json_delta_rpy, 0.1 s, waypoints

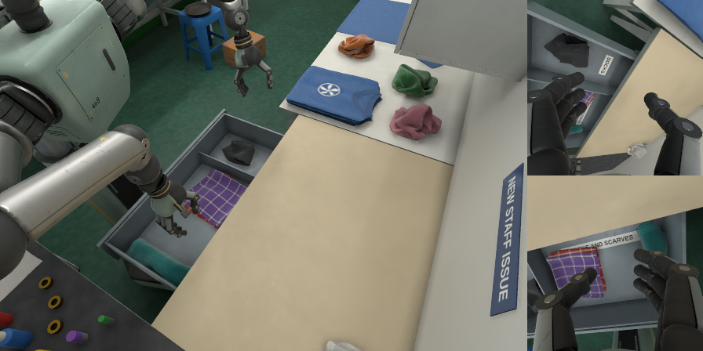R 369 -224 882, 17 -1 -99, -48 -87 -7, 50, tips 0 -34 145, 23 33 147, 0 33 147, -23 33 147. L 483 295 952, 25 -20 -95, 97 5 25, 80, tips 0 49 145, 23 -48 147, 0 -48 147, -23 -48 147. Base. Camera 678 -547 1592, -13 57 -81, 99 17 -4

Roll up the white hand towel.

{"right": {"position": {"x": 3.4, "y": -8.6, "z": 9.4}, "rotation": {"roll": 1.1, "pitch": -0.5, "yaw": -8.4}, "thumb": {"thumb_x": 0.0, "thumb_y": -0.1, "thumb_z": -0.1}, "index": {"index_x": 0.0, "index_y": 0.1, "index_z": 0.0}, "middle": {"middle_x": 0.0, "middle_y": 0.2, "middle_z": 0.0}, "ring": {"ring_x": 0.0, "ring_y": 0.1, "ring_z": -0.1}}, "left": {"position": {"x": -0.4, "y": -0.5, "z": 0.2}, "rotation": {"roll": 0.4, "pitch": 0.1, "yaw": 0.2}, "grip": 0.64, "thumb": {"thumb_x": 0.0, "thumb_y": 0.4, "thumb_z": 0.0}, "index": {"index_x": 0.0, "index_y": -0.4, "index_z": 0.0}, "middle": {"middle_x": 0.0, "middle_y": -0.4, "middle_z": 0.0}, "ring": {"ring_x": 0.0, "ring_y": -0.4, "ring_z": 0.0}}}
